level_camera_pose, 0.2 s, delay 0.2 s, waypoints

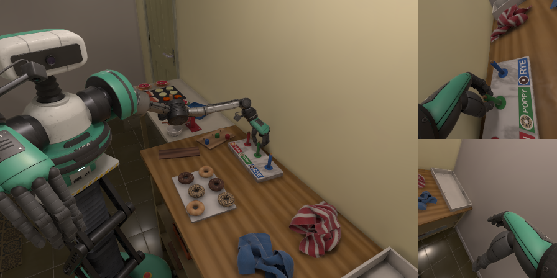R -232 304 268, 0 100 0, 85 0 -53, 96, tips 15 -12 123, 21 106 124, 4 106 125, -13 107 122, -28 104 102. L 253 749 1086, 1 100 2, -83 0 56, 7, tips 15 -35 124, 24 -58 125, 6 -57 124, -10 -41 57, -22 -41 52. Base. Camera 841, 0 55 83, 100 0 0
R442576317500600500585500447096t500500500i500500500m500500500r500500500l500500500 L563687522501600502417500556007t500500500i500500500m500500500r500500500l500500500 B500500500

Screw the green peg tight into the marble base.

L563687521501600501423500564000t500481493i498509497m500506497l500500501
